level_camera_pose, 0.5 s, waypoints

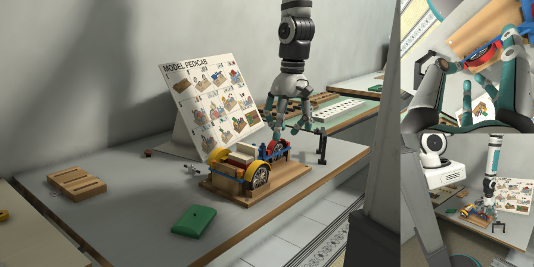R 231 281 894, -3 100 -2, -71 -1 71, 32, tips 0 -24 147, 94 -30 143, 14 20 146, -14 19 146, -74 -25 149. Base. Camera 388, 0 31 95, 100 0 0
R558570474497600498429499571032t500500500i500500500m500500500r500500500l500500500 B500500500

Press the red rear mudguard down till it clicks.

R552570467499600500429500571007t500513500i519494486m492489501r507491501l462488481
